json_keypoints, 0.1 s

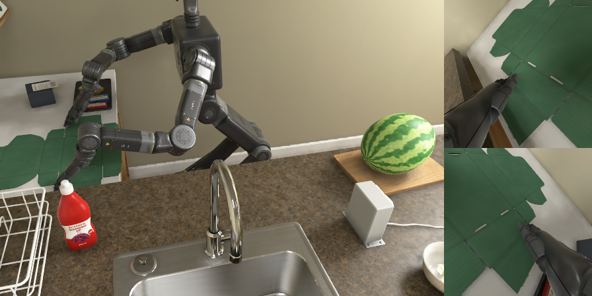R 494 42 854, -25 -7 -97, 93 25 -26, 30, tips 55 104 74, 27 143 97, 5 155 99, -17 145 98, -39 121 88. L 490 492 855, -24 6 -97, -94 23 25, 29, tips 56 -104 74, 26 -141 100, 4 -154 100, -18 -145 97, -39 -120 89. Base. Camera 277 1567 1740, -20 -78 -59, -97 24 2
{"right": {"points": [524.2, 49.5, 970.2, 471.2, 35.5, 860.6, 517.7, 47.9, 847.8], "thumb": [54.6, 104.4, 74.4], "index": [26.7, 143.0, 96.6], "middle": [5.0, 155.3, 99.4], "ring": [-17.4, 144.8, 97.7], "little": [-39.1, 120.6, 88.3]}, "left": {"points": [519.0, 485.4, 970.7, 466.8, 497.8, 860.6, 512.6, 486.8, 848.4], "thumb": [55.8, -104.0, 74.2], "index": [26.4, -141.3, 99.8], "middle": [3.9, -154.2, 100.4], "ring": [-17.7, -144.6, 97.3], "little": [-39.1, -119.8, 89.2]}, "base": [0.0, 0.0, 0.000]}

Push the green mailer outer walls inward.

{"right": {"points": [486.9, 41.6, 967.6, 433.1, 27.3, 858.8, 476.1, 38.7, 845.9], "thumb": [55.7, 104.8, 74.3], "index": [26.9, 143.6, 96.7], "middle": [5.0, 147.4, 108.3], "ring": [-17.3, 144.6, 97.9], "little": [-39.6, 122.9, 85.2]}, "left": {"points": [483.7, 477.4, 968.8, 430.9, 489.2, 859.3, 473.1, 478.9, 847.2], "thumb": [55.9, -103.9, 74.0], "index": [26.6, -141.7, 98.4], "middle": [5.5, -149.1, 106.5], "ring": [-17.5, -144.6, 97.6], "little": [-39.6, -122.9, 85.1]}, "base": [0.1, 0.2, 0.000]}
